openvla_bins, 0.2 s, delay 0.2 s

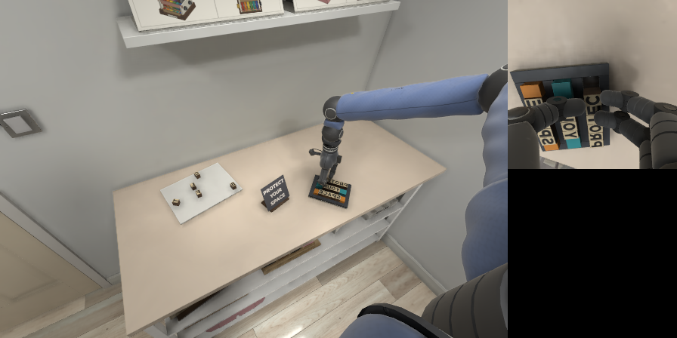R 333 47 1055, 13 72 69, 52 -64 57, 14, tips 0 -21 159, 15 19 161, -15 13 159. Camera 809, 0 -71 -70

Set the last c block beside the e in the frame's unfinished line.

128 128 128 128 128 128 35 128 125 128 128 131 128 128 132 128
